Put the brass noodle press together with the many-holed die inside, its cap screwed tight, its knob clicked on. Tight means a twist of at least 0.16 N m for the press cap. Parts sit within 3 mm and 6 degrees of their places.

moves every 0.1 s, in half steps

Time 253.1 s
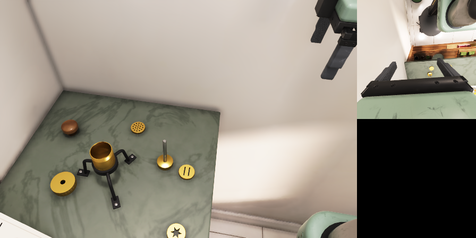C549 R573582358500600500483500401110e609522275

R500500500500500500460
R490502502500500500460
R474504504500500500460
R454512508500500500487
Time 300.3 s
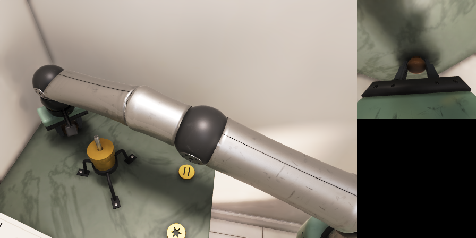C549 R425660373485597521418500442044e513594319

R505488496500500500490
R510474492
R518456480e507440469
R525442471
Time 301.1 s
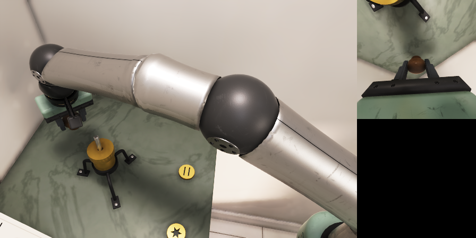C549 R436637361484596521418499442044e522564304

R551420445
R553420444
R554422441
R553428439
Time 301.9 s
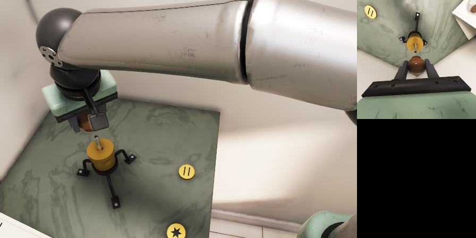C549 R457610338484596521418499442044e547537287

R511514489
R505510496
R499504498
hold
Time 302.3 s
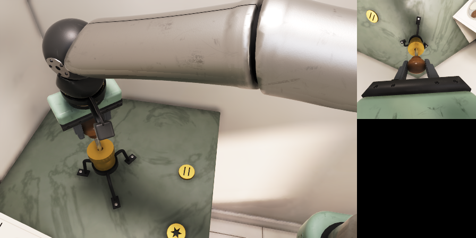C549 R459613336485597521418500442044e548536286

hold
hold
R500508500
R500516500
R500518500
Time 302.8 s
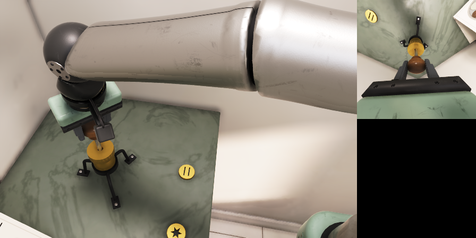C549 R459614336485597521418500442044e548536286

R502514499
R500512500
R500512500
R500514500
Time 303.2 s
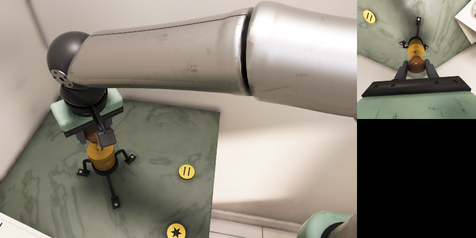C549 R459617336485597521418500442044e547537286

R500516500
R500516500
R502516499
R500522500
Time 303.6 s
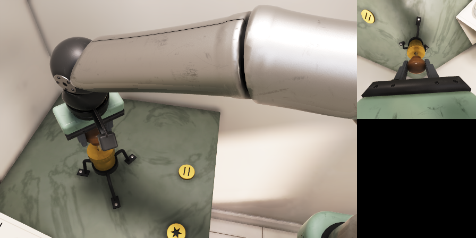C549 R459619336484596521418500442044e547537286

R500526500
hold
hold
R502516499
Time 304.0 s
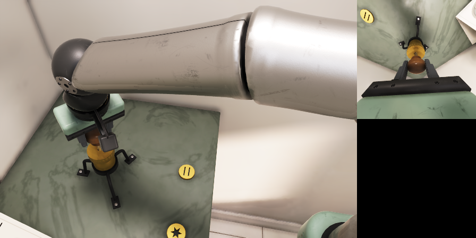C549 R459619336484596522418499442044e547537286

R502506499
R500500500
R500494500
R500492500
